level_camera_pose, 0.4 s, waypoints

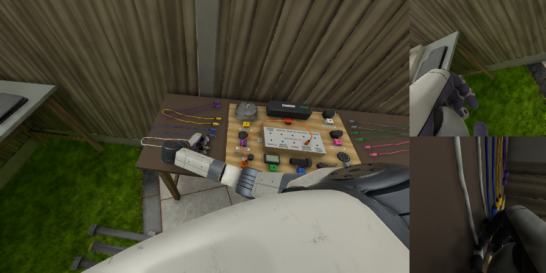R 10 671 401, 76 64 -2, 4 -1 100, 3, tips 17 34 106, 18 61 108, 6 44 74, -10 40 66, -21 39 60. L -563 337 66, 0 100 0, 37 0 -93, 10, tips 17 -29 107, 18 -65 108, 6 -43 74, -10 -40 66, -21 -40 59. Base. Head -22 55. Camera 1474, 0 82 57, 100 0 0
R502668350576564498504499600003t500500500i500500500m500500500r500500500l500500500 L359584267500600500537500407010t500500500i500500500m500500500r500500500l500500500 B500500500 E500500

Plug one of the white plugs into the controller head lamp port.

R503669350577564497504500600000t502514491i504484490m500500498r500500498l500500498 Li499500500
